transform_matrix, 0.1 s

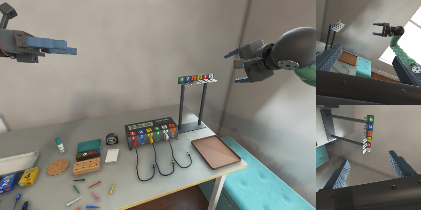R 585 -429 515, 91 -9 -41, 42 32 85, 84. L 641 99 591, 1 -99 -13, -97 -4 25, 110. Camera 147 -27 644, 85 -24 -47, -27 -96 0
right matrix: -0.061 0.418 0.906 0.585 0.942 0.325 -0.086 -0.429 -0.330 0.848 -0.414 0.515; gripper: 0.084
left matrix: 0.252 -0.968 0.013 0.641 -0.119 -0.044 -0.992 0.099 0.960 0.249 -0.127 0.591; gripper: 0.110

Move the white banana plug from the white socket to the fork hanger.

right matrix: -0.023 0.474 0.880 0.603 0.977 0.196 -0.080 -0.417 -0.210 0.859 -0.467 0.486; gripper: 0.080
left matrix: 0.252 -0.968 0.013 0.641 -0.119 -0.044 -0.992 0.098 0.961 0.248 -0.126 0.591
